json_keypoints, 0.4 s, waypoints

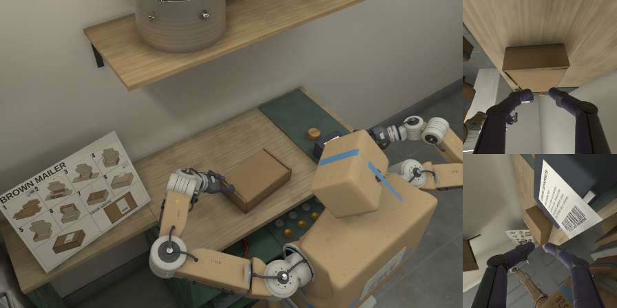R 285 -316 148, 56 72 -40, -57 -2 -82, 15, tips 0 -16 146, 0 16 146. L 443 133 134, 7 -74 -67, 100 6 3, 27, tips 0 23 146, 0 -21 146. Base. Camera -240 665 1269, 51 -42 -75, -63 -78 0
{"right": {"points": [217.9, -402.7, 196.0, 295.0, -315.4, 162.1, 274.9, -316.1, 133.0], "thumb": [0.0, -16.5, 146.0], "index": [0.0, 15.5, 146.2]}, "left": {"points": [434.7, 222.1, 214.7, 466.3, 134.8, 135.1, 419.1, 132.1, 133.4], "thumb": [0.0, 22.6, 145.8], "index": [0.0, -21.3, 146.2]}, "base": [0.0, 0.0, 0.000]}

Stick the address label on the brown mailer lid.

{"right": {"points": [154.0, -455.3, 150.1, 236.3, -367.1, 137.6, 222.9, -366.7, 104.3], "thumb": [0.0, -16.9, 146.3], "index": [0.0, 15.8, 146.3]}, "left": {"points": [434.8, 222.2, 214.3, 466.5, 135.0, 134.7, 419.2, 132.2, 133.0], "thumb": [0.0, 22.4, 145.5], "index": [0.0, -21.6, 146.3]}, "base": [0.0, -0.1, 0.000]}
